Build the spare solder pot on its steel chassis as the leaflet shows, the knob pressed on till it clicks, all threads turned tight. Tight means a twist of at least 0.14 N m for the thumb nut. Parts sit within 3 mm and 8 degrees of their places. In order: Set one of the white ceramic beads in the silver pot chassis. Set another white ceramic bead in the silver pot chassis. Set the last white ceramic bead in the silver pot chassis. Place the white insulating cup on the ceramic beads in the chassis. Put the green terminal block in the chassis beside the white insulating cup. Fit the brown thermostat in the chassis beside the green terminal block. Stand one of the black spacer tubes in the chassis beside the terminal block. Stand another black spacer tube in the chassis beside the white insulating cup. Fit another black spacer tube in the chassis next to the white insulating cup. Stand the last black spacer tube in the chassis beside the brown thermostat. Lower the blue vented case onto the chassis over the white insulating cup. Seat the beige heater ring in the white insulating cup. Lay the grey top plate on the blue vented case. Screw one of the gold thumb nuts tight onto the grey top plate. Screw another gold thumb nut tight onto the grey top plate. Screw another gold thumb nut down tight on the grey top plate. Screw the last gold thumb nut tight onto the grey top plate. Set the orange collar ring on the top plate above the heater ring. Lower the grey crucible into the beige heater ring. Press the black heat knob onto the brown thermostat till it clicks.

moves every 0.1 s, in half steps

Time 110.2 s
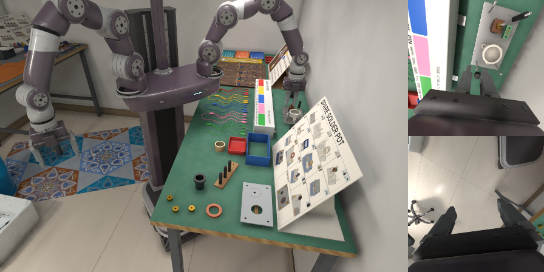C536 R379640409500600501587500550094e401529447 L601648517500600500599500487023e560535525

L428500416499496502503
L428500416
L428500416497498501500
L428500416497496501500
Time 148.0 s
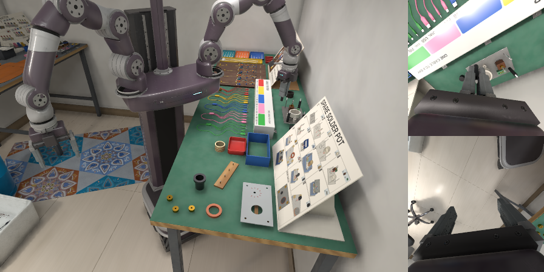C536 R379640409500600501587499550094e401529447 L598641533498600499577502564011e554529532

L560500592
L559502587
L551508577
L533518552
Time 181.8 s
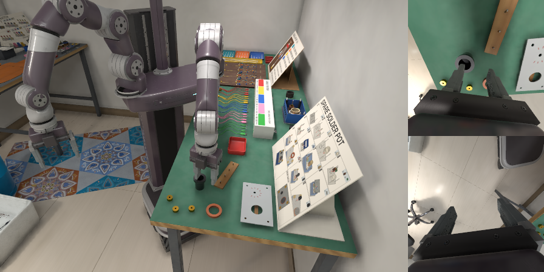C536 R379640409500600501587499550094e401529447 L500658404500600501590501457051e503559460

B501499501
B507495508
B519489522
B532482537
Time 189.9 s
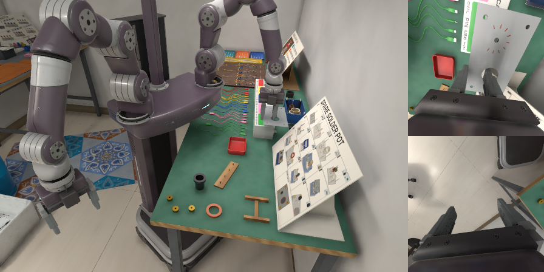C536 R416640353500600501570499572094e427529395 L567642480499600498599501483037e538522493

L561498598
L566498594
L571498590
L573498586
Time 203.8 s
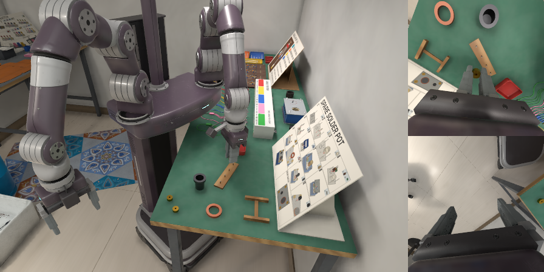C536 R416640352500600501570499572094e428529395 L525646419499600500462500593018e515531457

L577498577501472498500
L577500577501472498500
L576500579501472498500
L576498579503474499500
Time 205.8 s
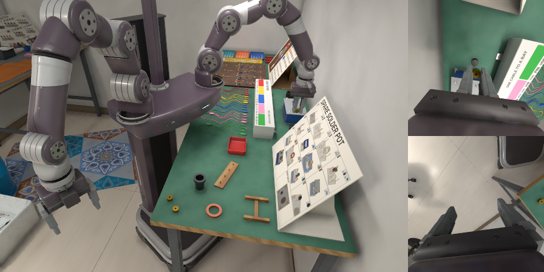C536 R416640353500600501570499572094e427529395 L606645500499600499401499514018e560535502

L574500578503472499500
L567510571501476498500
L557522560501480498500
L536530537501486498500
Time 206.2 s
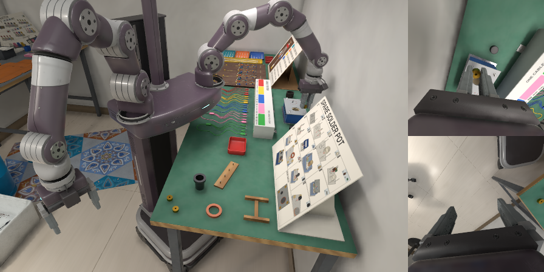C536 R416640353500600501570499572094e427529395 L620649513498600499400498497018e568543510

L515530514
L502518504
hold
L499500502
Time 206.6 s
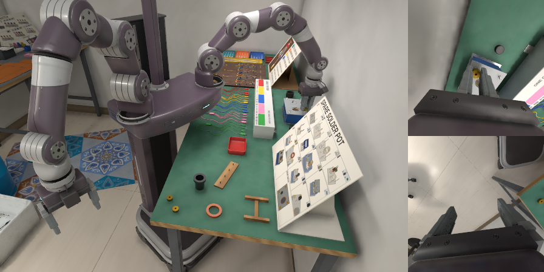C536 R416640353500600501570499572094e427529395 L621652514499600499400499496018e571547511

hold
hold
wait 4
L498500499
L498504499
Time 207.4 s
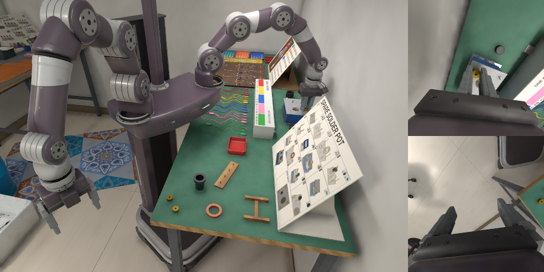C536 R416640353500600501570499572094e427529395 L621653514499600499400499496018e571547511

L499506502
L499506502
L499506502
L498506499
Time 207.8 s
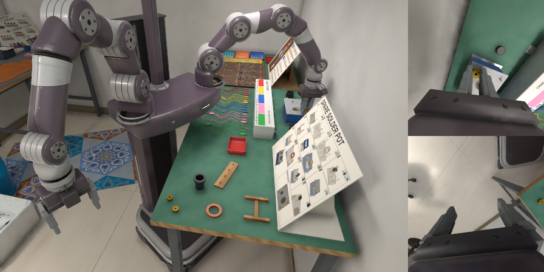C536 R416640353500600501570499572094e427529395 L621654514499600499400499496018e571548511

L497504501
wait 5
L496498500
hold
hold
L496502500
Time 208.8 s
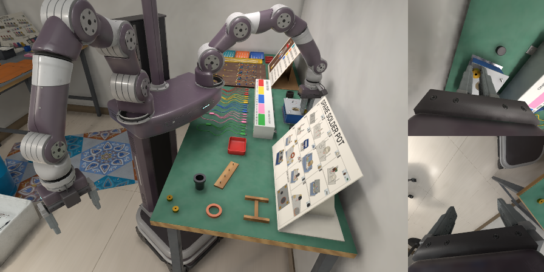C536 R416640353500600501570499572094e427529395 L621655514500600499400499496018e571548511

L496508500500508500500
L494506501500544500500
L494502501499584502500
L494500501500602500500
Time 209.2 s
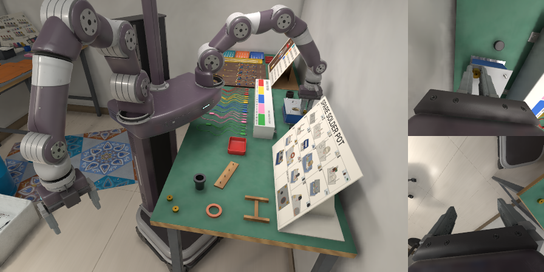C536 R416640353500600501570499572094e427529395 L621656514500600499404500528018e572549511

L494500501500608500500
L496500500502606501500
L496500500500608500500
L496500500500608500500
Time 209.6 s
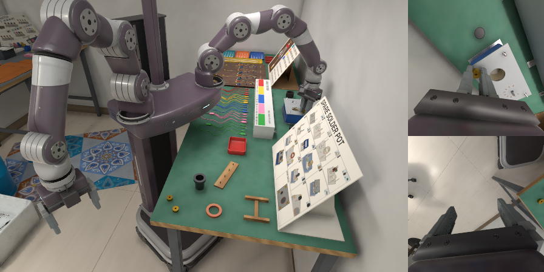C536 R416640353500600501570499572094e427529395 L621656514500600499453500588018e572549511

L496500500500608500500
L496500500500608500500
L496500500500606500500
L496500500500606500500
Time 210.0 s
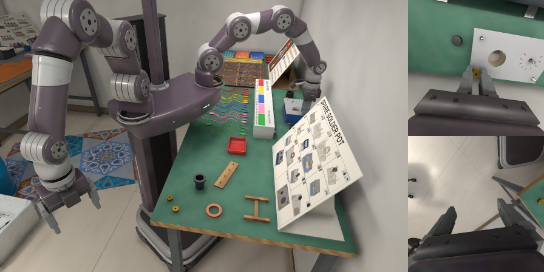C536 R416640353500600501570499572094e427529395 L621656514499600499531501595018e572549511

L496500500500608500500
L496500500500608500500
L496500500500608500500
L496500500500606500500
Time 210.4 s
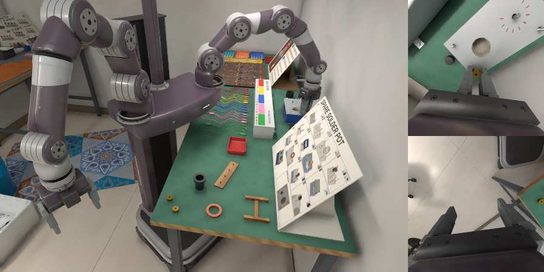C536 R416640353500600501570499572094e427529395 L621656514499600499590501544018e572549511

L496500500501608498500
L496500500501608498500
L496500500500600500510
L494500498500562500508
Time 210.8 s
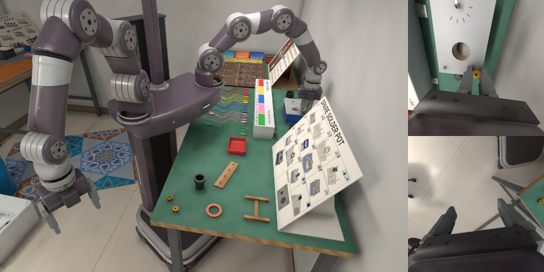C536 R416640353500600501570499572094e427529395 L621656514499600499595500469024e572549511

L496500500500524500500
hold
L500498500498492499500
L500498500500454500500
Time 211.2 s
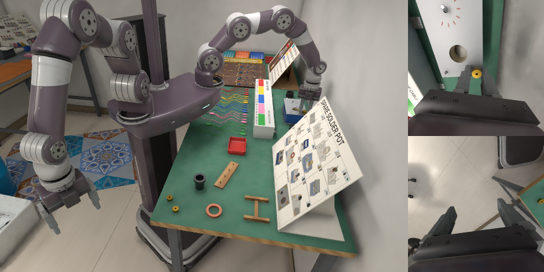C536 R416640353500600501570499572094e427529395 L620656514499600499592500461026e572549511

L499498502500416500500
L497498501500398500500
L497498501500394500500
L499498502500394500500
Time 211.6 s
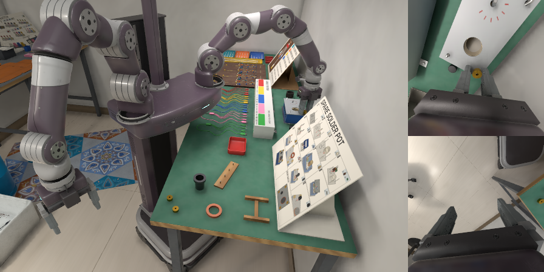C536 R416640353500600501570499572094e427529395 L620656514500600499595501530026e572549511

L499498502500396500500
L499498502500394500500
L500498500500394500500
L500498500498396499500
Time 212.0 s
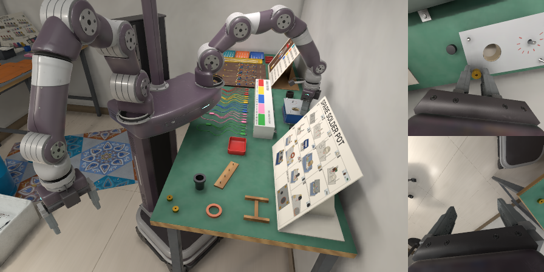C536 R416640353500600501570499572094e427529395 L620656514500600500545500589026e572549511

L499498502498394499500
L497498501499394502500
L497498501499394502500
L499500502500394500500
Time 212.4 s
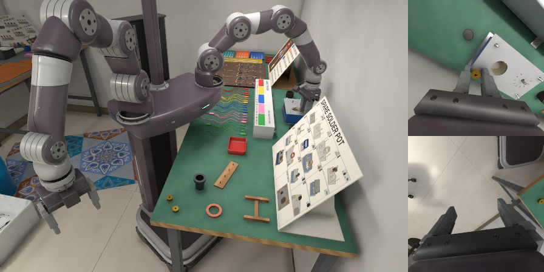C536 R416640353500600501570499572094e427529395 L620656514499600499468500595026e572549511

L499500502500394500500
L498498499500394500500
L497498501500396500500
L497498501500394500500
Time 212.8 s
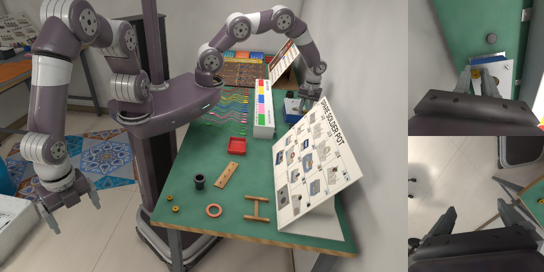C536 R416640353500600501570499572094e427529395 L620656514499600500410499543026e572549511

L499498502500402500500
L499498502498440499500
L499498502498478499500
hold
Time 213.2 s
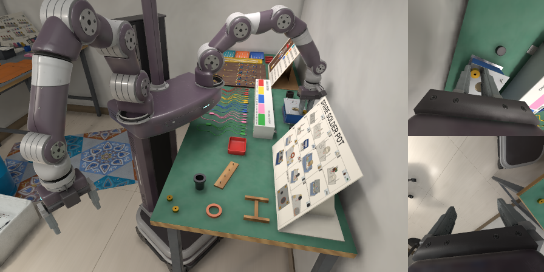C536 R416640353500600501570499572094e427529395 L620656514499600499400499497026e572549511

L500498500500500500473
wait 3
L497500501
hold
hold
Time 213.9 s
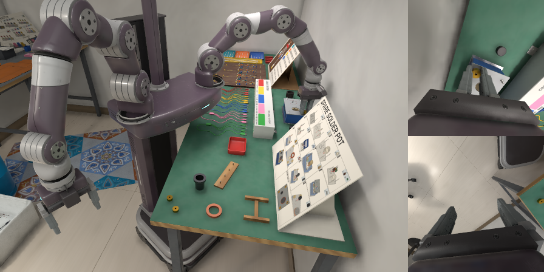C536 R416640353500600501570499572094e427529395 L621656514499600499400499496020e572549511

L497500501500546500500
L497500501500590500500
L497500501501604498500
L497500501501604498500
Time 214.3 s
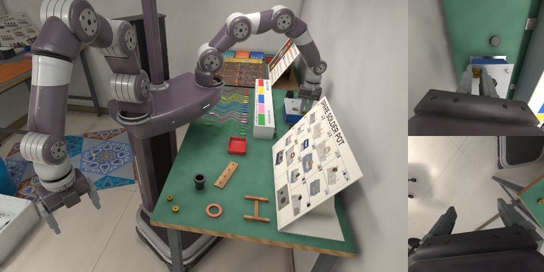C536 R416640353500600501570499572094e427529395 L621656514500600499412500547020e572549511

L497500501500606500500
L497500501500606500500
L497500501500606500500
L497500501500606500500
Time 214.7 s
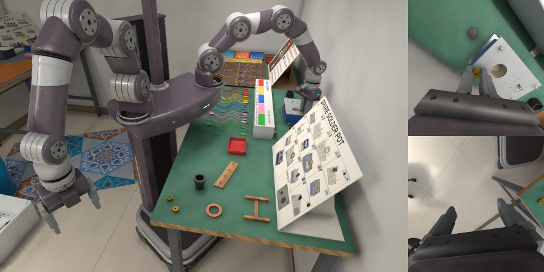C536 R416640353500600501570499572094e427529395 L621656514500600499473501596020e572549511

L497500501500604500500
L497498501500604500500
L497498501500606500500
L497498501500606500500
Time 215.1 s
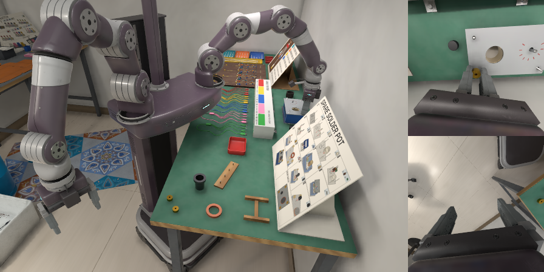C536 R416640353500600501570499572094e427529395 L621656514499600499550501587020e572549511

L497498501500606500500
L497498501501606498500
L497498501501606498500
L497498501500606500500
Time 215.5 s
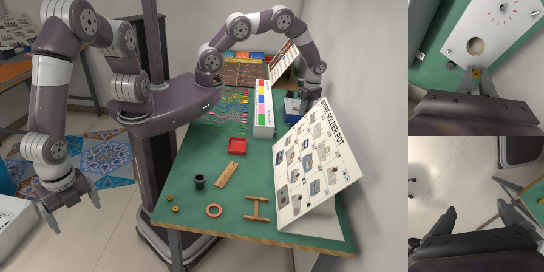C536 R416640353500600501570499572094e427529395 L621656514499600499597501525020e572549511

L497498501500606500500
L497498501500598500510
L497498501500560500507
hold
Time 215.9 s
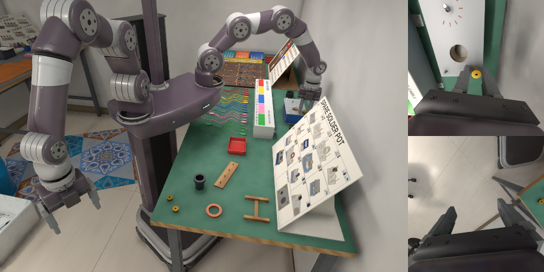C536 R416640353500600501570499572094e427529395 L620656514499600499592501460028e572549511

hold
L500498500500492500500
L499498502500456500500
L499498502500416500500
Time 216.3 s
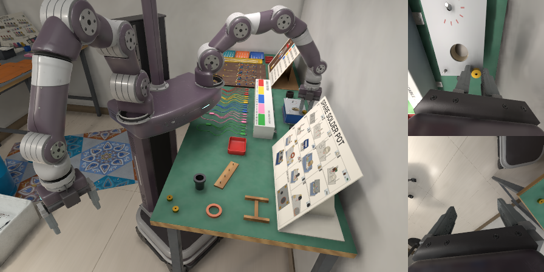C536 R416640353500600501570499572094e427529395 L620656514499600499596501472027e572549511

L497498501500398500500
L498498499500394500500
L500498500500394500500
L499498502500394500500
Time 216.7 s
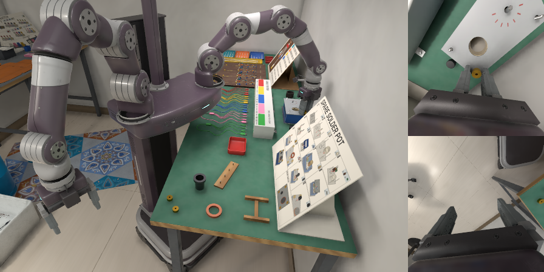C536 R416640353500600501570499572094e427529395 L620656514499600499588501548027e572549511

L499498502500396500500
L499498502500396500500
L499498502500394500500
L497500501500394500500
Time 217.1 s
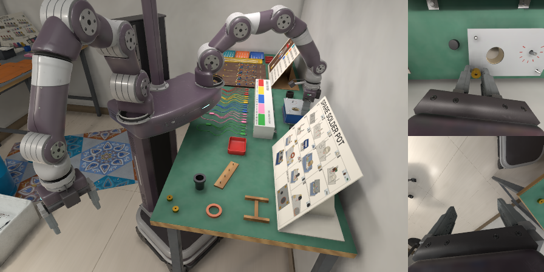C536 R416640353500600501570499572094e427529395 L620656514499600500527500596027e572549511

L497500501500394500500
L499498502498394499500
L499498502498394499500
L497498501500396500500
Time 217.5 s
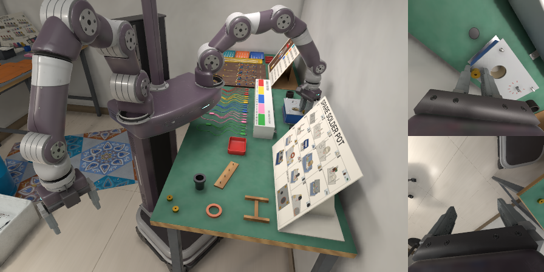C536 R416640353500600501570499572094e427529395 L620656514500600499450500586027e572549511

L498498499500394500500
L500498500500394500500
L499498502500396500500
L499498502500402500500
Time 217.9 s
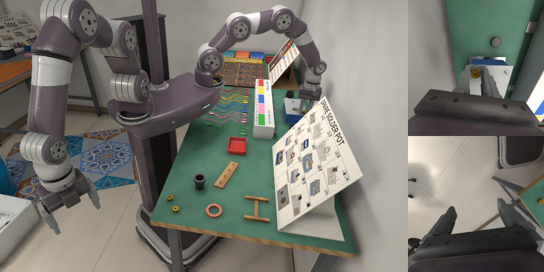C536 R416640353500600501570499572094e427529395 L620656514499600500403499524027e572549511

L499498502498438499500
L499498502498478499500
hold
L498498499500500500473
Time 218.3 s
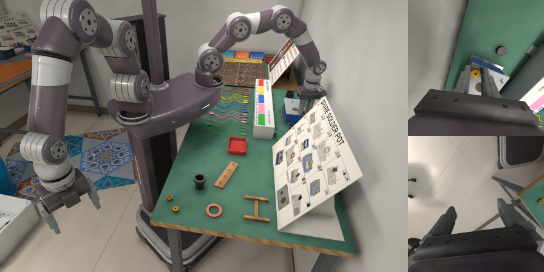C536 R416640353500600501570499572094e427529395 L620656514499600499400499497027e572549511

hold
hold
hold
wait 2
L497498501500546500500
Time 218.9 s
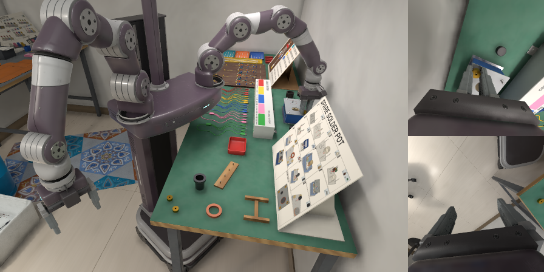C536 R416640353500600501570499572094e427529395 L620656514499600499400499496019e572549511

L497498501500590500500
L497498501500604500500
L497498501500606500500
L497498501500606500500
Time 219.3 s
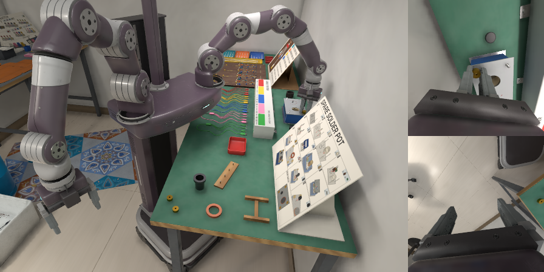C536 R416640353500600501570499572094e427529395 L620656514499600499423500564019e572549511

L497498501500606500500
L497498501500606500500
L497498501500604500500
L497498501500606500500
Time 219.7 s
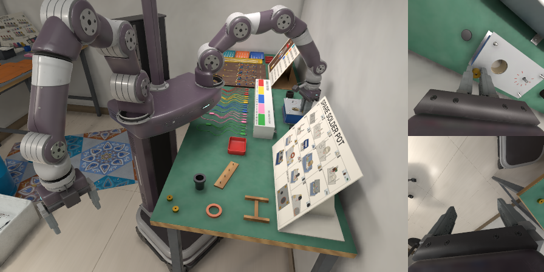C536 R416640353500600501570499572094e427529395 L620656514499600500492500600019e572549511

L497498501498606499500
L497498501498606499500
L497498501500604500500
L497498501500606500500
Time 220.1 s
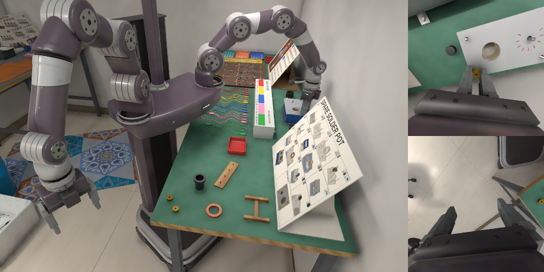C536 R416640353500600501570499572094e427529395 L620656514499600499566501575019e572549511

L497498501501606498500
L497498501501606498500
L497498501500606500500
L497498501500606500500
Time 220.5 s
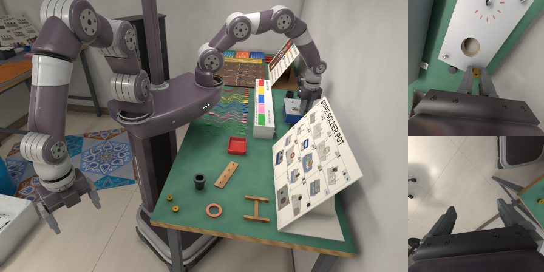C536 R416640353500600501570499572094e427529395 L620656514499600499600501505019e572549511

L497498501500598500510
L497498501500560500508
L497498501501522498500
hold
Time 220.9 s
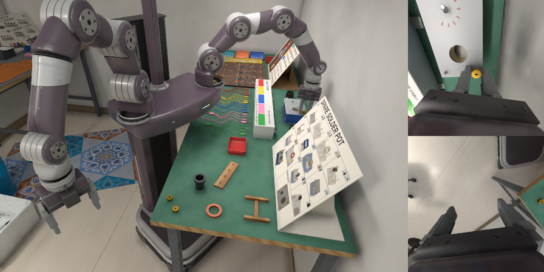C536 R416640353500600501570499572094e427529395 L620656514499600500591501459027e572549511

L500498500500492500500
L502498501498456499500
L499498502498416499500
L499498502500396500500
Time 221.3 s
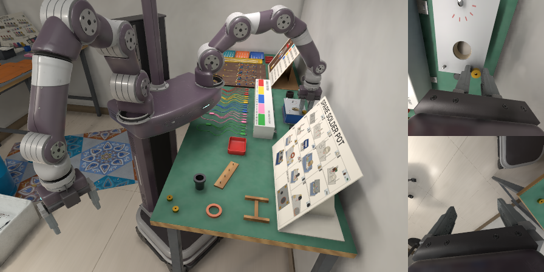C536 R416640353500600501570499572094e427529395 L620656514500600499599500490027e571549511

L499498502500394500500
L497498501499394502500
L497498501499394502500
L500498500500394500500
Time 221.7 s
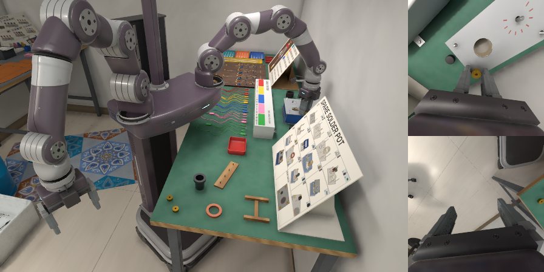C536 R416640353500600501570499572094e427529395 L620656514499600499576501564027e571549511

L500498500500394500500
L499498502500394500500
L499498502500396500500
L497498501500396500500
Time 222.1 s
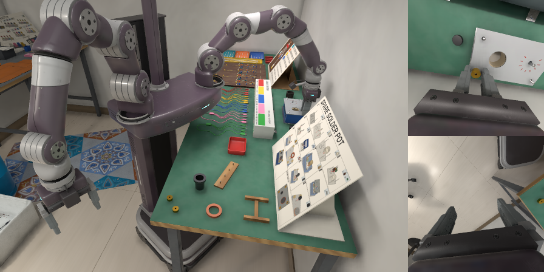C536 R416640353500600501570499572094e427529395 L620656514500600500507500600027e571549511

L497498501500394500500
L499498502498394499500
L499498502498394499500
L499498502499394502500
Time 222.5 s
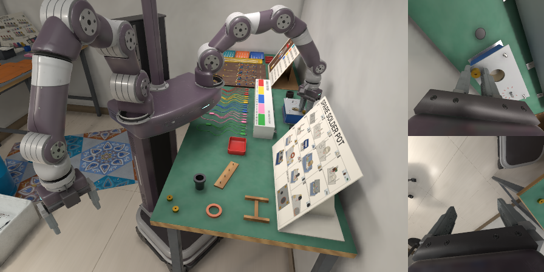C536 R416640353500600501570499572094e427529395 L620656514500600500434500575027e571549511

L500498500499394502500
L498500499500394500500
L497500501500402500500
L497498501500440500500
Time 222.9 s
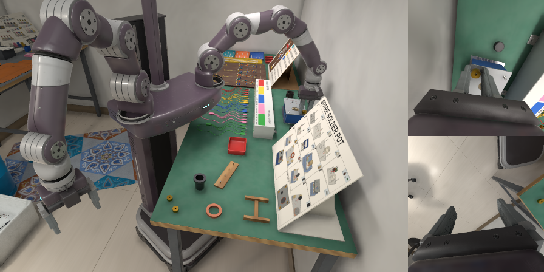C536 R416640353500600501570499572094e427529395 L620656514499600499400499506027e572550511

L499498502500478500500
hold
L499498502500500500473
hold
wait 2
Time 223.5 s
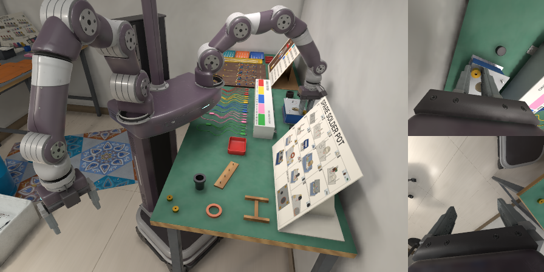C536 R416640353500600501570499572094e427529395 L620656514499600500400499496027e572550511

hold
hold
hold
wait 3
L497498501499546497500
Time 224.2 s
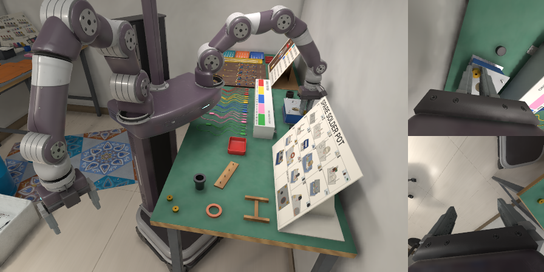C536 R416640353500600501570499572094e427529395 L620656514499600500400499496020e572550511

L497498501499590497500
L497498501500604500500
L497498501500606500500
L497498501500606500500
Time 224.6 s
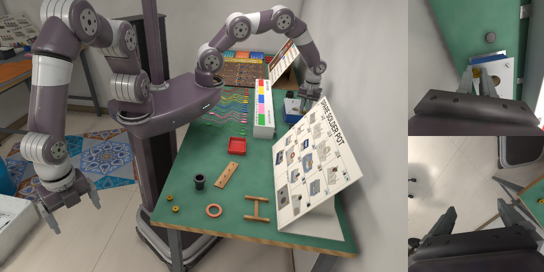C536 R416640353500600501570499572094e427529395 L620656514499600499423500564020e571549511

L497498501500606500500
L497498501500606500500
L497498501501606498500
L497498501501604498500
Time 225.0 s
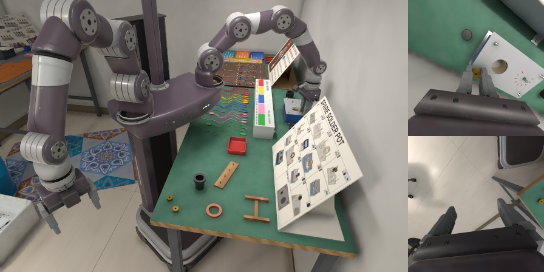C536 R416640353500600501570499572094e427529395 L620656514500600499492501600020e571549511

L497498501500606500500
L497498501500606500500
L497498501500606500500
L497498501500606500500
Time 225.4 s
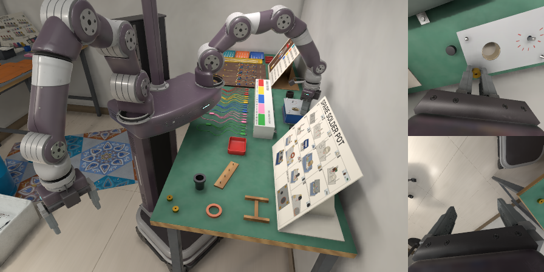C536 R416640353500600501570499572094e427529395 L620656514500600499566501575020e571549511

L497498501500606500500
L497498501500604500500
L497498501500606500500
L497498501501606498500
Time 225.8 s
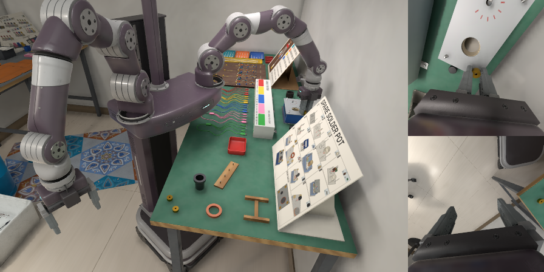C536 R416640353500600501570499572094e427529395 L620656514499600499600501505020e572549511

L497498501501598498510
L499498502500562500507
hold
hold
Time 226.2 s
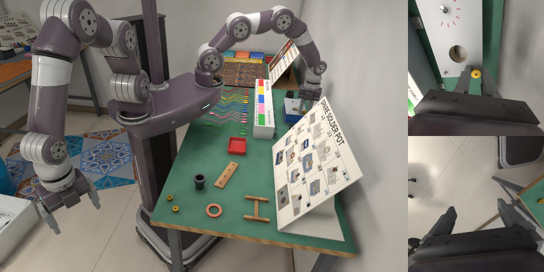C536 R416640353500600501570499572094e427529395 L620656514499600499591501459027e572550511

L499498502500492500500
L497498501500456500500
L498498499500416500500
L500498500500398500500
